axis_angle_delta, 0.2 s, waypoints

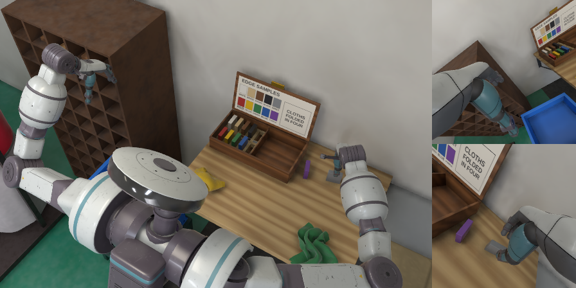R 838 -296 105, 1 1 -100, 97 24 1, 43, tips 21 26 154, 30 90 155, 6 90 155. L 481 609 391, 0 0 -100, -100 0 0, 119, tips 21 14 152, 30 -130 154, 6 -130 154. Base. Camera -326 -427 1524, 54 34 -77, 52 -85 -1

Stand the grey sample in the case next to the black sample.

right position: 0.1 0.0 -1.9; rotation: -0.07 -0.01 1.00 0.3; gripper: 4.3; thumb: 0.0 0.0 0.0; index: 0.0 0.0 0.0; middle: 0.0 0.0 0.0
left position: 0.0 0.0 0.0
base: 0.0 0.0 0.0
